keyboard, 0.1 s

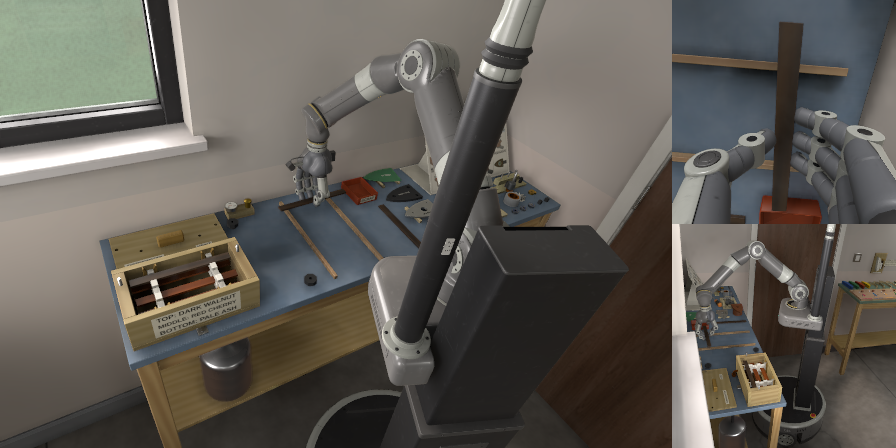R 14 806 1110, 2 100 -3, -53 3 85, 18, tips 0 -22 176, 30 20 178, 0 20 178, -30 19 178. Base. Camera 866, 7 63 77, 99 -11 0

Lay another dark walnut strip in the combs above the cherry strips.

> r3 x14
